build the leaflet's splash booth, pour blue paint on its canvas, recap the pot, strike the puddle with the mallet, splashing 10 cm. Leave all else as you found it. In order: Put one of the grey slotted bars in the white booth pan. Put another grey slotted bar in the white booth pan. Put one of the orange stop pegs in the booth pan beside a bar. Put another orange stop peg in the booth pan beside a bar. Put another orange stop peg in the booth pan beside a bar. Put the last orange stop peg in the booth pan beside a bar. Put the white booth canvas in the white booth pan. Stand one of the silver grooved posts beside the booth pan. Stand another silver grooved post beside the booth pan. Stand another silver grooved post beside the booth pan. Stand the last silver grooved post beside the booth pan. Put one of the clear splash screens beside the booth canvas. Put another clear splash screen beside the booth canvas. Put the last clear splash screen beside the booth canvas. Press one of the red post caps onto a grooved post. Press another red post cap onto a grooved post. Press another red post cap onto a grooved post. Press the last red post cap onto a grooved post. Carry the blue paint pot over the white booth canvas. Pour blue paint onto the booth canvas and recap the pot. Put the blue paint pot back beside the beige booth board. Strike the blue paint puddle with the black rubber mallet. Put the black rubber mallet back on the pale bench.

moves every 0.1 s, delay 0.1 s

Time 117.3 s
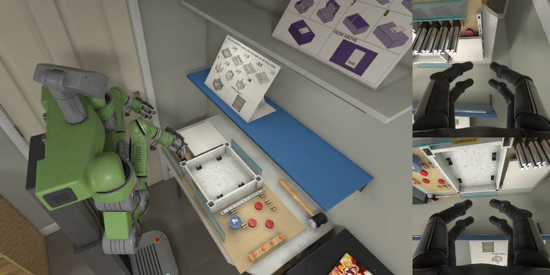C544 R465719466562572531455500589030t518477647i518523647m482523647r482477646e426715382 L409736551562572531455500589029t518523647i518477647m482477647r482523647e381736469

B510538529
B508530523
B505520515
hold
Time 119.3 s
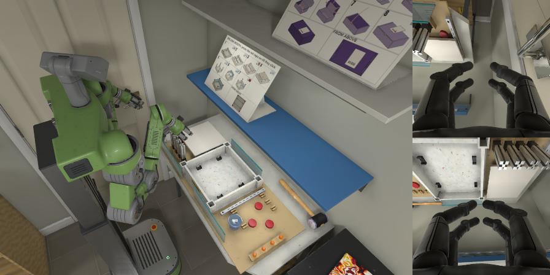C544 R474727487543584531446497584013t518483645i518513644m482513644r482486644e431718406 L390736571559572537447500584029t518523647i518477647m482477647r482523647e370735487

R545518474493499512500t500499500
R543518471493499511500
R542519468493499511500
R540519466494498510500
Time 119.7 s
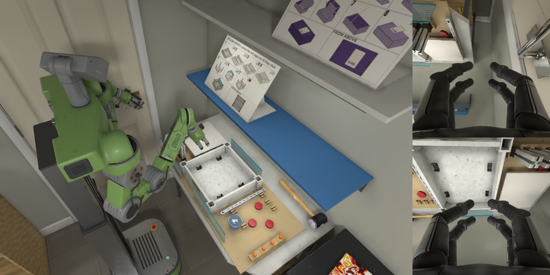C544 R493735477526594522445495584023t518480647i518520646m482520646r482481647e440714407 L390736571559572537446500584029t518523647i518477647m482477647r482523647e370735487

R538518464495498509500
R537518462496498508500
R536519460498499508500
R534521460499499507500
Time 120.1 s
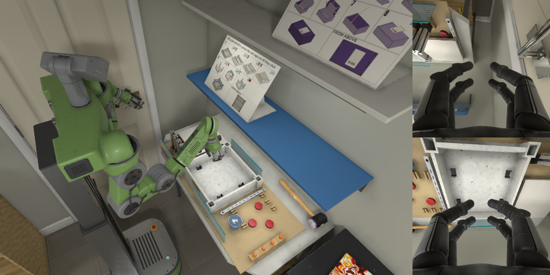C544 R510744462511598515444493582023t518480647i518520646m482520646r482481647e450712405 L390736571559572537446500584029t518523647i518477647m482477647r482523647e370735487

R533523461499499506500
R533525463500500505500
R532527464501501504500
R531530466502502503500
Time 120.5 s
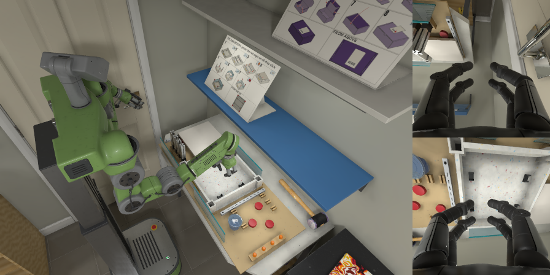C544 R524754446500599515444488582023t518480647i518520646m482520646r482481647e459713402 L390736571559572537446500584029t518523647i518477647m482477647r482523647e370735487

R531533468502502502500
R531537474502503502500
R529541481502503503500
R527546489501502503500
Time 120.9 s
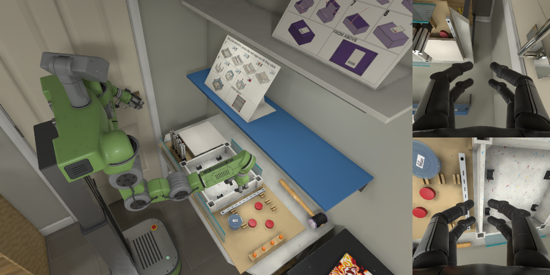C544 R538768433494598518447482583023t518480647i518520646m482520646r482481647e469717398 L390736571559572537447500584029t518523647i518477647m482477647r482523647e370735487

R525547495500502503500
R519540501500502502500
R513530503
R505517503500501499500
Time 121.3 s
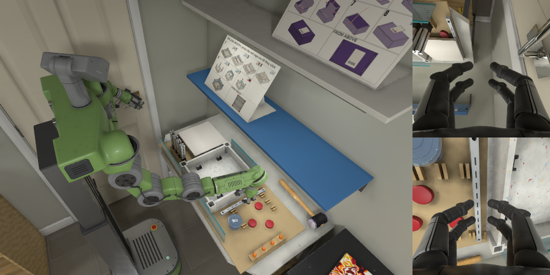C544 R548787430488597520450477584023t518480647i518520646m482520646r482481647e481718398 L390736571558572537446500584029t518523647i518477647m482477647r482523647e370735487

hold
hold
hold
R500499500
